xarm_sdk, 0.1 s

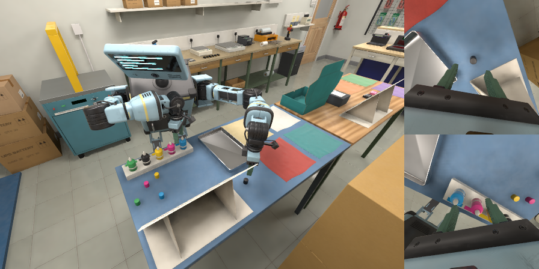R 367 27 147, 0 0 -100, 86 -50 0, 61. L 629 299 108, 0 0 -100, 87 -49 0, 60. Base. Camera 1089 -61 740, -75 22 -63, 29 96 -1
right.set_servo_cartesian([366.8, 27.2, 146.6, -179.9, 0.3, 59.7])
right.set_gripper_position(473)
left.set_servo_cartesian([628.9, 298.5, 107.9, 179.8, -0.1, 60.9])
left.set_gripper_position(466)
base.move(0.0, 0.0, 0.0)

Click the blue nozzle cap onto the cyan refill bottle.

right.set_servo_cartesian([406.6, 3.1, 145.6, -179.9, 0.4, 59.7])
left.set_servo_cartesian([629.0, 298.5, 108.1, 179.8, -0.2, 60.9])
base.move(-0.1, 0.2, 0.0)
